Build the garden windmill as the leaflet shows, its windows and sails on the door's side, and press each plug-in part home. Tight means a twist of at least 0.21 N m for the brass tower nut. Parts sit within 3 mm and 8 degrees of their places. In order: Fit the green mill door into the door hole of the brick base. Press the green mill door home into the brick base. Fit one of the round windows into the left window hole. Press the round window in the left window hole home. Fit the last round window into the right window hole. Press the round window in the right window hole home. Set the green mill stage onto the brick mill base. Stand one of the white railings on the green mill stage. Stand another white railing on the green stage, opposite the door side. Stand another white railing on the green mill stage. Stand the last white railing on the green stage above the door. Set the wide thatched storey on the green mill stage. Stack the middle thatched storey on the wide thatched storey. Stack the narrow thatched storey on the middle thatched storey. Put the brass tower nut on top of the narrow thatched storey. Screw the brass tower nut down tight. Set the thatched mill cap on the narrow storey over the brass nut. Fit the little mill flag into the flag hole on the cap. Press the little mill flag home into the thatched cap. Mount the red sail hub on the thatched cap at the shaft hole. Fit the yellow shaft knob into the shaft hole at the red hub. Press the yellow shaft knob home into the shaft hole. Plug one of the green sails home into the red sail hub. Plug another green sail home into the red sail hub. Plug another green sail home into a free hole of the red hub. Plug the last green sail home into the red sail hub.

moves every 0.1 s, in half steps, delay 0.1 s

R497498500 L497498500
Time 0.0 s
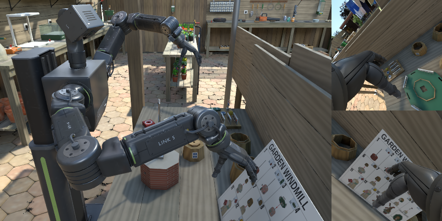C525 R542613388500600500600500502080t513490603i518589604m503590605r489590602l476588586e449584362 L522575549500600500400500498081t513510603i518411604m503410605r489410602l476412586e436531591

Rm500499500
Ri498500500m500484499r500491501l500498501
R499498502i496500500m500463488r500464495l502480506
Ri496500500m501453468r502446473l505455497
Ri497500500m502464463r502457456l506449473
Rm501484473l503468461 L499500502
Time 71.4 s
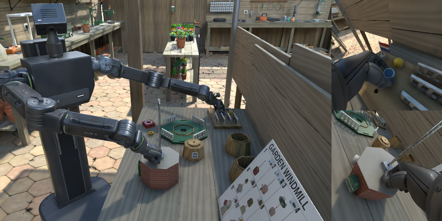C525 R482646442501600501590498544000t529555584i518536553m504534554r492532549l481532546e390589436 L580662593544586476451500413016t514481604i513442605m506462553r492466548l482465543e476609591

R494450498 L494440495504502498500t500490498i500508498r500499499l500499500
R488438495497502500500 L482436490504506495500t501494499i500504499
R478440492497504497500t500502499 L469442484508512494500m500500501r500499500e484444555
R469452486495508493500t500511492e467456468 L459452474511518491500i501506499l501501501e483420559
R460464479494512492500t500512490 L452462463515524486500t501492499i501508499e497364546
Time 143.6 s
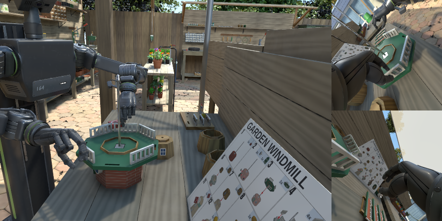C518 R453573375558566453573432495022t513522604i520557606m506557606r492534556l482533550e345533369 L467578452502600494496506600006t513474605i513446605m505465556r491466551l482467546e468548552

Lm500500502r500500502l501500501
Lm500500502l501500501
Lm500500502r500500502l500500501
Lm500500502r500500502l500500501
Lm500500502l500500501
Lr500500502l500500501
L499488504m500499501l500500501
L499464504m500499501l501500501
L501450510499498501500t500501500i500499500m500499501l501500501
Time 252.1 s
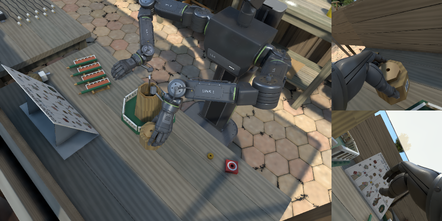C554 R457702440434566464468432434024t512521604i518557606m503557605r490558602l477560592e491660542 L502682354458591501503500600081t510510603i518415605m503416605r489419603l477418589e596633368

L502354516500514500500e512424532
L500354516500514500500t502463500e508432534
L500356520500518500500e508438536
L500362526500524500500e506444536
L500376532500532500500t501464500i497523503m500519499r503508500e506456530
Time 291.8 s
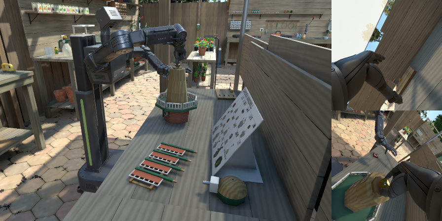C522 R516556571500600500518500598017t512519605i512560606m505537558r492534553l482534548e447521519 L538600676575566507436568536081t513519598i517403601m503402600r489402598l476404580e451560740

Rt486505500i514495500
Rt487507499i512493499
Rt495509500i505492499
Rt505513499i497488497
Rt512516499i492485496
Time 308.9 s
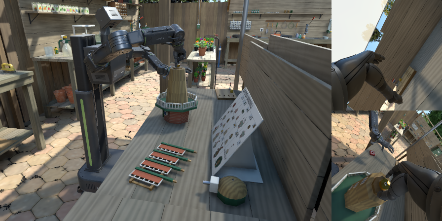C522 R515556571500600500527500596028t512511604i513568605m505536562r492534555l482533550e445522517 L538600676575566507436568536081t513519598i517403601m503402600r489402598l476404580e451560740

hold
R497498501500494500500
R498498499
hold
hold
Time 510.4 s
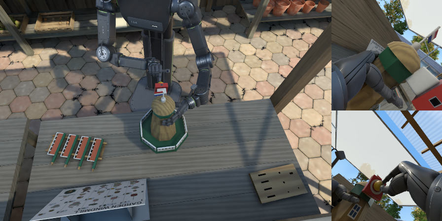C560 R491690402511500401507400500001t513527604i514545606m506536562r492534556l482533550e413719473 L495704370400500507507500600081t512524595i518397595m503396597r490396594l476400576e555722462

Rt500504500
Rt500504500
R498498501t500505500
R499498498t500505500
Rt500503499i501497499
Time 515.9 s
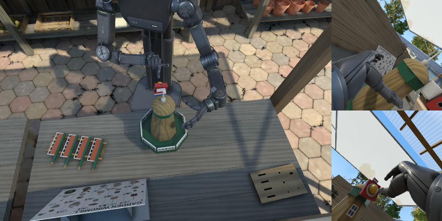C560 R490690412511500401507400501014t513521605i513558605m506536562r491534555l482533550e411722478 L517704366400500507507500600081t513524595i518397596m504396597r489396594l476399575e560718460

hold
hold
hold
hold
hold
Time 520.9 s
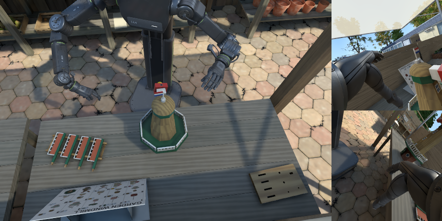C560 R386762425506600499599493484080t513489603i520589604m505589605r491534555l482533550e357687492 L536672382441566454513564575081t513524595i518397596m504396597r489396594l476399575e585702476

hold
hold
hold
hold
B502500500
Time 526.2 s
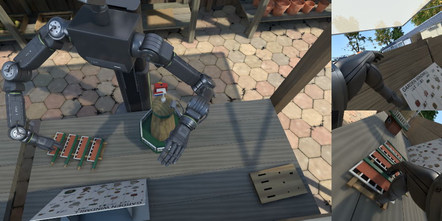C560 R345775352506600499599494485065t513501604i520578605m505578605r491534555l482533550e320693415 L495672310441566454513564576081t513524595i518397596m504396597r489396594l476399575e544702404

hold
Rt500506500i500494500m500494500
Rt500511500i500489500m500489500
Rt500512500i500488500m500488500
Rt500503500i500499500m500499500
Rt500511499i499498500m500498499r500500498l500500499
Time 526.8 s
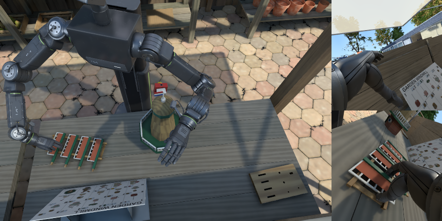C560 R345775352505600499599494485052t513506605i520571605m505571606r491534555l482533550e320694415 L495672310441566454513564576081t513524595i518397596m504396597r489396594l476399575e544702404

Rt501520498i499494500m500494499l501500498
Rt501522498i499491500m500491499r500500498
Rt501522497i499487499m500488498r500500498l501500498
Rm500487498r500500498l501500498
Rr500500498
Rr500500498l500500498
hold
Rr500500498l500500498
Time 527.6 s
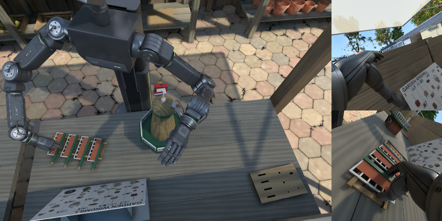C560 R345775352505600499599494485050t513508605i520572605m505572605r491534550l482533545e320694415 L495672310441566454513564576081t513524595i518397596m504396597r489396594l476399575e544702404

hold
R500494503r500501498l500501498 L501498507
R500470503 L508498529
R500440503499502498500 L516498559
R497412505499508493500 L524498593
R493398511499516483500r500501499l500501499 L529498612
R487394515499526473500 L528498610
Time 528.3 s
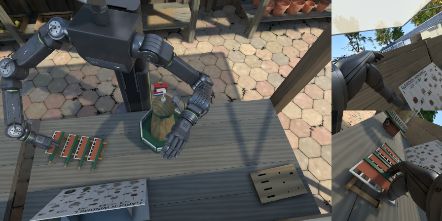C560 R345767352506600498598494484050t513508605i520571605m505572605r492535548l482534543e317689418 L497672317441566453512564575081t513524595i518397596m504396597r489396594l476399575e542706410

R483396521499534463500 L523500594
R480394523498540456500 L514500560
R480392526497544451500 L506500531
R480388526496548450500
R480386526498550448500
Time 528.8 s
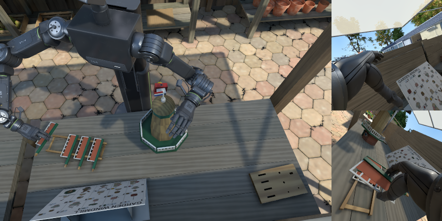C560 R342745355530595493587470461050t513508605i520571605m505571605r492536547l482535543e309682433 L501672334441566453512565575081t513524595i518397596m504396597r489396594l476399575e538712422

R479386529498550448500 L502500503
R479386529498550448500
R479386529498548448500
R481388528497548447500
R482388529497550447500
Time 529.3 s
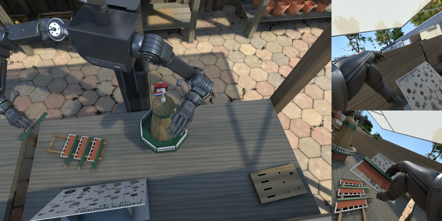C560 R339721360556579475553443437050t513508605i520571605m505571605r492536547l482535543e305671451 L501672334441566454513564575081t513524595i518397596m504396597r489396594l476399575e538712423

R484392528496550450500
R484402525497544454500
R489420521499536463500
R491448515499524476500
hold
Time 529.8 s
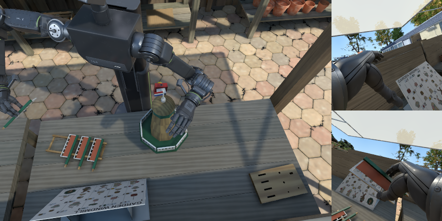C560 R336699365567557453509431428050t513508605i520571605m505571605r492536547l482535543e306655465 L501672334441566454513564575081t513524595i518397596m504396597r489396594l476399575e538712423

hold
hold
R501500502499500498500
hold
R501498502
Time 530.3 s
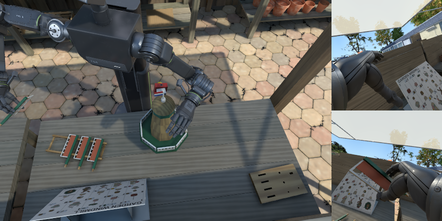C560 R336695365568553449501431428050t513508605i520571605m505571605r492536547l482535543e307653467 L501672334441566454513564576081t513524595i518397596m504396597r489396594l476399575e538712423

hold
hold
hold
L503500500
R503498500
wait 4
B497502500
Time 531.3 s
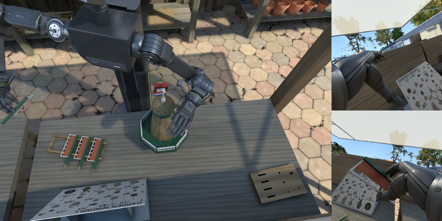C560 R336695365568553449501430428050t513508605i520571605m505571605r492536547l482535543e307653467 L501672334441566454513564576081t513524595i518397596m504396597r489396594l476399575e538712422

B493507500
B488512500
R507496505 B483517500
B478522500
B473526500
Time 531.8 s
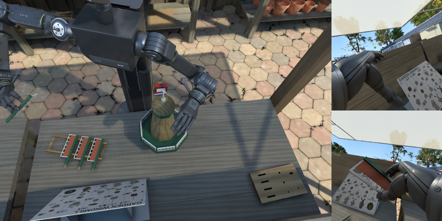C560 R341696368568553449501430428050t513508605i520571605m505571605r492536547l482535543e312653470 L506672337441566454513564576081t513524595i518397596m504396597r489396594l476399575e543712426

B469530500
B465534500
B461538500
B458541500
B455544500
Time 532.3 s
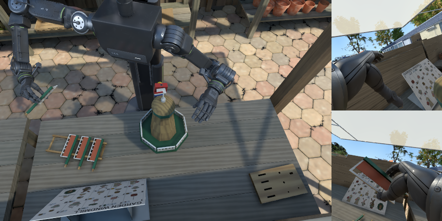C560 R361696381568553449501430428050t513508605i520571605m505571605r492536547l482535543e332653482 L527672349441566454513564576081t513524595i518397596m504396597r489396594l476399575e563712438

Rt502522496i500488499r500501499 B452546500
B450548501
B449550501
B448552500
B447552500
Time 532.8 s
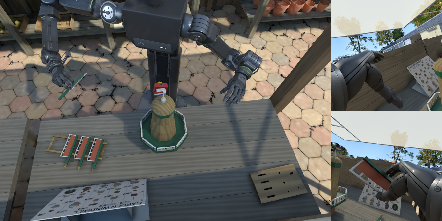C560 R392695399568553449501430428050t513508604i520571605m505571605r492536547l482535542e363653500 L558672368441566453513564575081t513524595i518397596m504396597r489396594l476399575e594712456

B446552500
B446552500
B447551500
B449550500
B451548500
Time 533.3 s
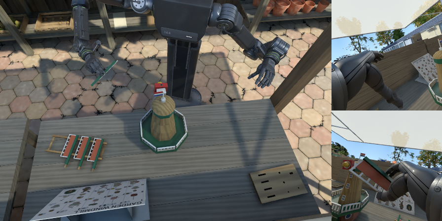C560 R426695419568553449501430428050t513508604i520571605m505571605r492536547l482535542e397653520 L592672388441566453513564575081t513524595i518397596m504396597r489396594l476399575e628712477

B453546500
B456543500
B459540500
B462537500
B466533501
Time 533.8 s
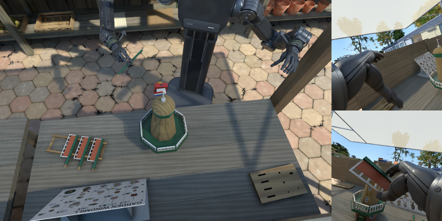C560 R456695437568553449501430428050t513508604i520571605m505571605r492536547l482535542e426653538 L621672406441566453513564575081t513524595i518397596m504396597r489396594l476399575e657712494

B470529500
B475525500
B479521500
B484516500
B489510500
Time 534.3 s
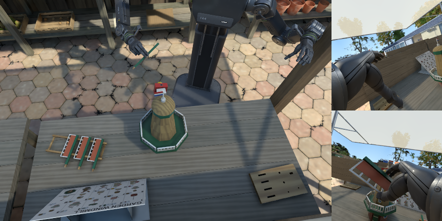C560 R474695448568553449501430428050t513508604i520571605m505571605r492536547l482535542e444653548 L640672417441566453512564575081t513524595i518397596m504396597r489396594l476399575e675712505

B494505500
hold
hold
hold
hold
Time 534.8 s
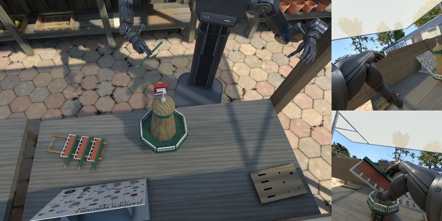C560 R477695450568553449501430428050t513508604i520571605m505571605r492536547l482535542e448653551 L643672419441566453513564575081t513524595i518397596m504396597r489396594l476399575e679712507

hold
R507478492488502494500
R511458481473502488500t503523497
R515434468457504480500
R519422460447506475500
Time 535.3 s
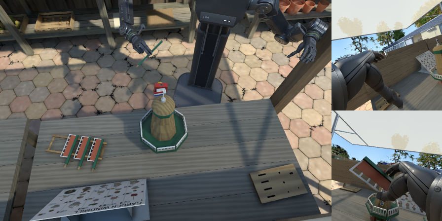C560 R478693448569548446499426432050t513508604i520571605m505571605r492536547l482535542e448654550 L643672419441566453513564576081t513524595i518397596m504396597r489396594l476399575e679712507

R521414453444510470500
R525416450443514466500
R526420449446518463500
R527424446449522461500t500523496
R528432445455526459500
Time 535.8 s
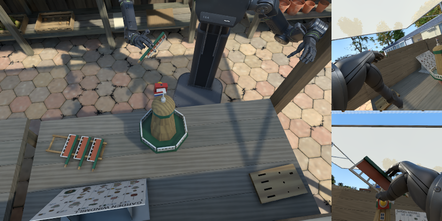C560 R482675438571509430478409465050t515508605i520571605m505571605r492536547l482535542e446664542 L643672419441566453513564576081t513524595i518397596m504396597r489396594l476399575e679712507

R531438445460530455500
R532444444467534452500
R534448443475536449500
R534452443485536445500
R536456442494536444500e551582399
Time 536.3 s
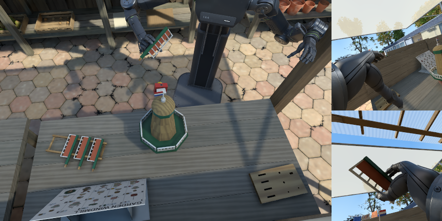C560 R488660425550468420445416499050t514508604i520571605m505571605r492536547l482535542e449682525 L643672419441566453513564576081t513524595i518397596m504396597r489396594l476399575e679712507

R534460440504534444500e562578398
R536466439514530443500e580584397
R536472439522524444500e596588405
R536480439531518445500e609584409
R532488440538510448500e614572416
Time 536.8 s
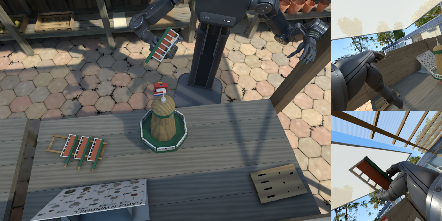C560 R493652411514458410418444514050t514508604i520571605m505571605r492536547l482535542e463699505 L643672419441566453513564576081t513524595i518397596m504396597r489396594l476399575e679712507

R530498438542500450500e615558423
R529506439545490454500e608542433
R526514442546484459500e598530444
R522516450543482464500e585518453
R516516459535484473500e569510461
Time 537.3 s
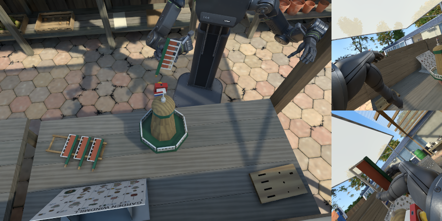C560 R500653398503484401404474501050t514508604i520571605m505571605r492536547l482535542e485711489 L643672419441566453513564576081t513524595i518397596m504396597r489396594l476399575e679712507

R510508477522488483500e544504475
R503504490511494491500
hold
hold
hold
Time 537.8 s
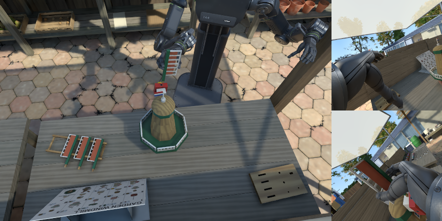C560 R502656392510500401401487490050t514508604i520571605m505571605r492536547l482535542e495713484 L643672419441566453513564576081t513524595i518397596m504396597r489396594l476399575e679712507

hold
hold
Rt500523497m499489497
R497498505
hold
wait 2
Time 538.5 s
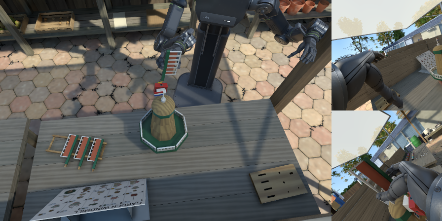C560 R502656392510500400401487490050t513507605i520571605m505571605r492536547l482535542e494713484 L643672419441566453513564576081t513524595i518397596m504396597r489396594l476399575e679712507

R497508502
R496514501498498501500e509514511
hold
R497508502
hold
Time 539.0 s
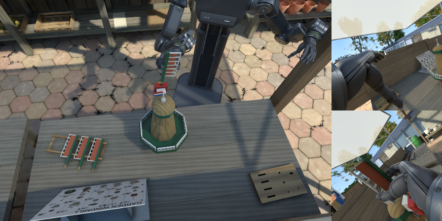C560 R502657392511499401401487490050t513507605i520571605m504571605r492536547l482535542e495714486 L643672419441566454513564576081t513524595i518397596m504396597r489396594l476399575e679712507

hold
hold
R497502502
R497504502499500498500
R497506502
R497506502
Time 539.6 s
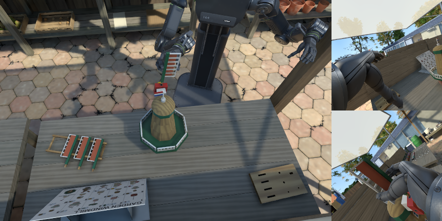C560 R502658392511499401401487489050t513507605i520571605m504571605r492536547l482535542e495715486 L643672419441566453513564576081t513524595i518397596m504396597r489396594l476399575e679712507

R497508502
R497510502
R497510502
hold
hold
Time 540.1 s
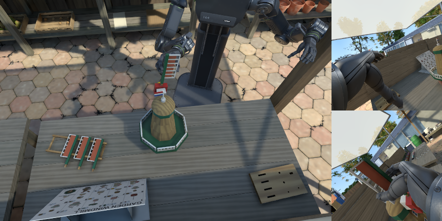C560 R501660392511499401401487490050t513507605i520571605m504571605r492536547l482535542e496716487 L643672419441566453513564576081t513524595i518397596m504396597r489396594l476399575e679712507

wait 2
R498504504t503535491i498483498m500484496r500500501l500500501
R497508502t505547484i498476496m500478494
R497514502t505547482i498476495m500477493
R497516502t505548482i498474495m500475493r500500499
R495516504t505548481
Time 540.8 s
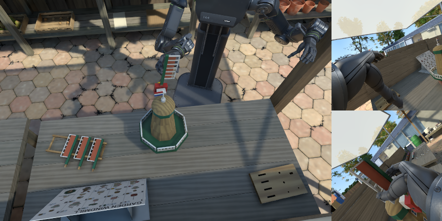C560 R501662392511499401401487490049t513509605i520571605m505571605r492536548l481535543e495716488 L643672419441566453513564576081t513524595i518397596m504396597r489396594l476399575e679712507

R495516504
R494516502
R493520501500500500500
R492524499
R492526499
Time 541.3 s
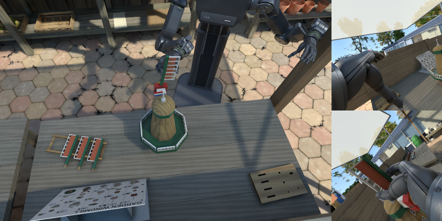C560 R501664392511498401402486489049t515509605i521571605m507571605r492536547l481535543e495717490 L644672419441566453512564575081t513524595i518397596m504396597r489396594l476399575e679712507

R493524498
hold
hold
hold
R493508498t499545483i497476495m498477493l501500499
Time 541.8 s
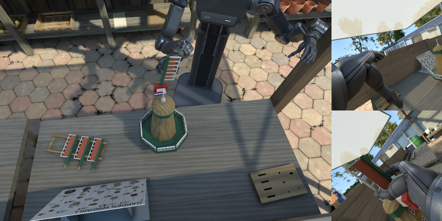C560 R501666392511497401402485489049t518509605i522571605m507571605r492536547l481535543e495718491 L644672419441566453512564575081t513524595i518397596m504396597r489396594l476399575e679712507

R497502500501500502500t498538489i497480497m498481495
R506506501500500513500t497532492i497483498m498484497
R518512504497500525500t497529494i497485498m498486497
R533526507495502545500t497526495i498486499m498487498
R546536510491502563500t496525496i498487499
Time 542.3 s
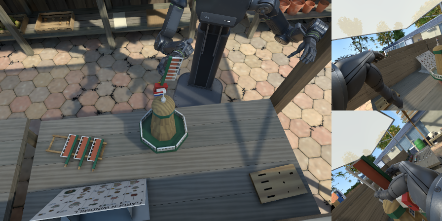C560 R503666392511497401403476490050t518508605i521571605m507571605r492536547l482535542e494718492 L643672419441566454513564576081t513524595i518397596m504396597r489396594l476399575e679712507

R553550509488502578500t496524496i498488499m499488498
R553562509488500585500
R546572507487500591500t497523496m499489498
R539580508489500593500i499489499e449488532
R527586505487500594500t497522497e442476523
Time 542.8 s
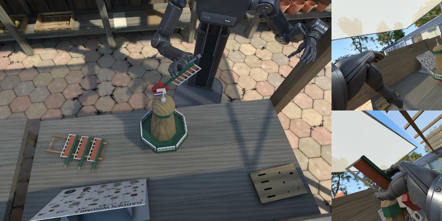C560 R514676394512495401432427495050t517507605i521571605m506571605r492536547l482535542e490720499 L643672419441566453512564576081t513524595i518397596m504396597r489396594l476399575e679712507

R515588503487498594500m499490498e437466514
R503588500486498592500e438460505
R493588501487500591500e443454499
R479586499487500591500
R469582499487500591500
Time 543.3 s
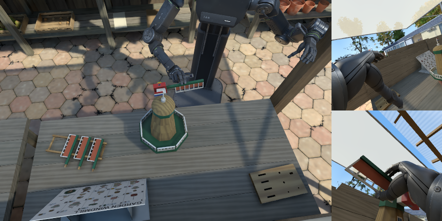C560 R518694394515495401492400504051t517507605i521570605m506571605r492536547l482535542e478714501 L643672419441566453512564576081t513524595i518397596m504396597r489396594l476399575e679712507

R456578496486500592500
R447570493487500594500
R438562492487500594500
R430554491487500594500
R424544491486500592500t499522497i498490499
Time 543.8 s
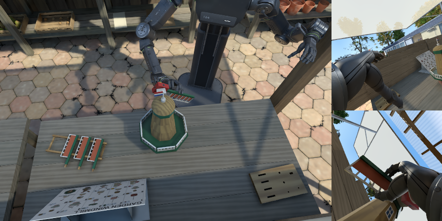C560 R510710393518497402555418513051t517507605i521570605m506571605r492536547l482535542e469704499 L643672419441566453513564576081t513524595i518397596m504396597r489396594l476399575e679712507

R420534492486500592500
R417522491486500589500
R419512490488502585500e469434486
R430504491490502571500
R444498493492502557500
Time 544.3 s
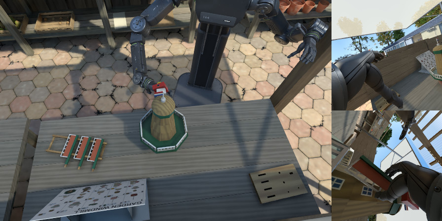C560 R494717390519499402593469518051t517507605i521570605m506571605r492536547l482535542e463692496 L643672419441566454513564576081t513524595i518397596m504396597r489396594l476399575e679712507

R466494499494500535500
R483492501
hold
hold
Rt501522497
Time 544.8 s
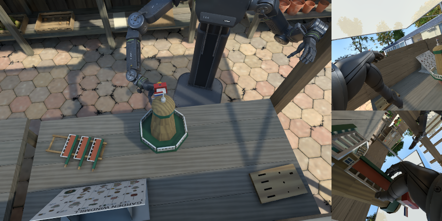C560 R488717390519500402598490519051t516507605i521570605m506571605r492536547l482535542e460686496 L643672419441566454513564576081t513524595i518397596m504396597r489396594l476399575e679712508

hold
R501496502t500511500i499495500m499495500
Rt499500500i500499500m499500500
Rt499499500i500501500m500501500
Rt499499500i500502500m500502500
Rt499499500i500503500m500502500
Rt500498500i500503500m500503500
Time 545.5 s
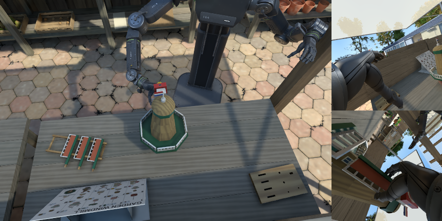C560 R488717390519500402598489519055t517504605i521572605m506573605r492536547l482535542e460686495 L643672419441566453513564576081t513524595i518397596m504396597r489396594l476399575e679712508

Rt498494500i500507500m500507500r500499503l500499501
R500500503t497495500i499506500m500505500l500499504
Rr500498506
Rt498500500i499501500r500500504l500499505
Rr500500503
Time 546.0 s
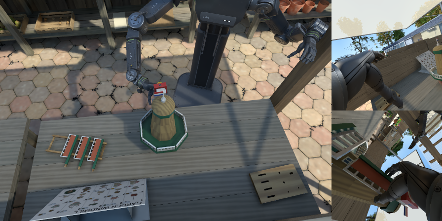C560 R488717390519500402598489519067t514499605i520579605m506579605r492534551l482534546e460686495 L643672419441566453513564576081t513524595i518397596m504396597r489396594l476399575e679712508

Rr500500502l500499503
hold
Rr500500501
Rr500500501
hold
hold
Rr500499501
R502498503
R504498502
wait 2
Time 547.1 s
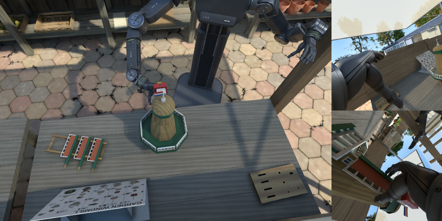C560 R489717390519500402598489519067t513499605i520579605m506579605r492534555l482532550e460686495 L643672419441566453513564576081t513524595i518397596m504396597r489396594l476399575e679712507

hold
R495498529
R490498559503500500500
R490496581510500500500
R497492586518500501500
